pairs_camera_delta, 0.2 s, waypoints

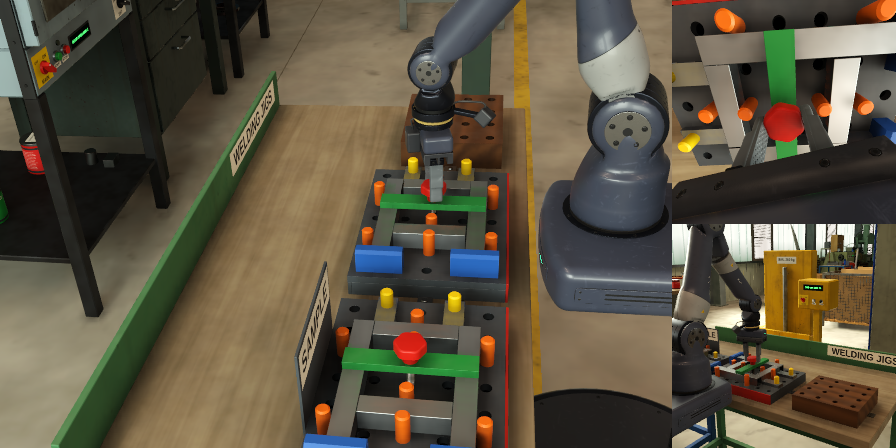R 166 -63 1444, 7 84 54, 6 54 -84, 40. Base. Camera 842, -6 -84 -54

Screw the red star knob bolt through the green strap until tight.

position x=+0 y=+0 z=+0 rotation rx=-0.4 ry=+0.3 rz=+0.0 grip=-10 | base forward=+0 left=+0 turn_left=+0.0
